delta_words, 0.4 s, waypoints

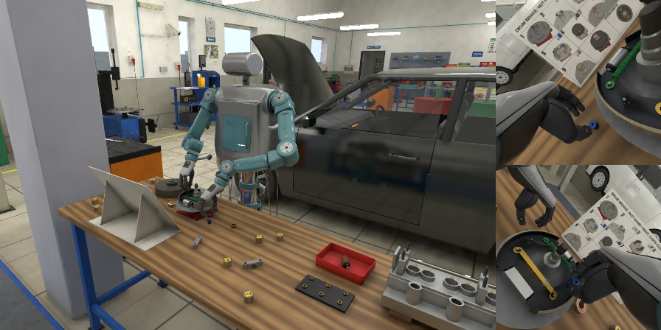R -302 604 1472, 0 100 1, -44 1 -90, 6, tips 15 36 123, 24 58 125, 5 57 125. L -176 656 1305, 0 100 1, 76 0 65, 30, tips 15 -24 124, 24 -69 125, 7 -69 125. Base. Camera 715, 0 31 95, 100 -1 0

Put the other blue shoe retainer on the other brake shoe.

R down 3 near 1 tipaway 0 close 6t501515495i498492497m500493497 L down 4 near 1 tipaway 0 open 1t500500500i500500501m500500500
